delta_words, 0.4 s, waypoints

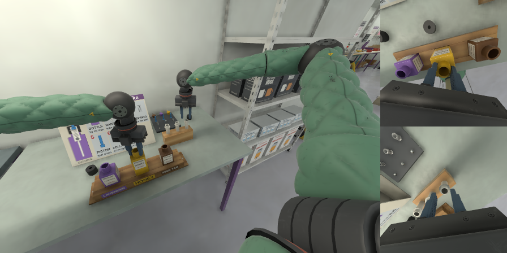R -23 378 637, 0 100 0, 100 0 -6, 33. L -221 386 363, -1 100 0, 100 1 -2, 31. Base. Camera 540, 0 58 82, 100 0 0

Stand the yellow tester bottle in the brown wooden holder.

R right 0 tipaway 0 L down 29 close 5 B500500500
